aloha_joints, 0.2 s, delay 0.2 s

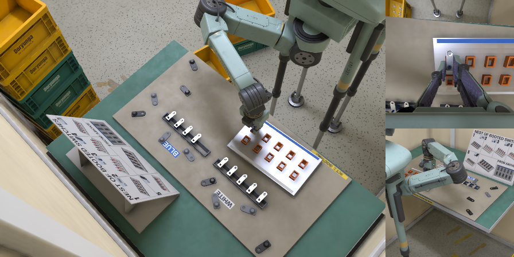R joints 65 107 -76 131 -61 92 -113, 535 26 66, -13 0 -99, -2 100 0, 14. Torso joints 619. Base. Camera 1084 375 1376, -27 -35 -90, -68 73 -8
[1.136, 1.872, -1.322, 2.285, -1.062, 1.605, -1.979, 0.11, 0.619, 0.000, 0.000, 0.000]

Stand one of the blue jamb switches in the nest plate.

[1.099, 1.864, -1.362, 2.229, -1.018, 1.643, -2.000, 0.06, 0.619, 0.000, 0.000, 0.000]
